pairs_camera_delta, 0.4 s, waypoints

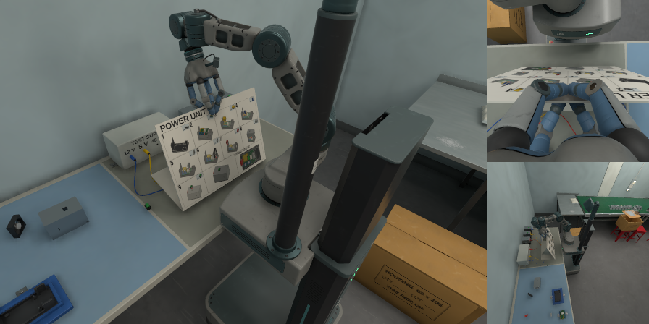R -104 -176 918, 28 90 34, -96 25 13, 4, tips 0 -10 157, 10 0 158, 0 13 157, -13 0 157. Base. Camera 735, 5 -78 -63

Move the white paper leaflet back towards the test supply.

position x=-21 y=+23 z=+10 rotation rx=-0.3 ry=-1.2 rz=-0.4 grip=-4 thumb thumb_x=+0 thumb_y=+17 thumb_z=-10 index index_x=-24 index_y=-1 index_z=-15 middle middle_x=+2 middle_y=-18 middle_z=-9 ring ring_x=+20 ring_y=-2 ring_z=-11 | base forward=+0 left=+0 turn_left=+0.0
